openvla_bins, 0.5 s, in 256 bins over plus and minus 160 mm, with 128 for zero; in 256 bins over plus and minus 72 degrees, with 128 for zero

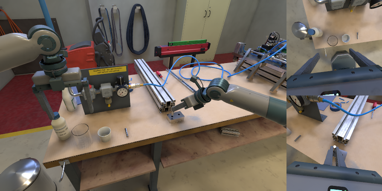R 173 70 766, -46 37 81, 79 -23 56, 11. L -268 62 535, 0 82 57, 96 -15 22, 128. Camera 586, 0 -82 -57

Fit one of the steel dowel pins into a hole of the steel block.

127 134 133 128 128 127 0 128 128 128 128 128 128 255
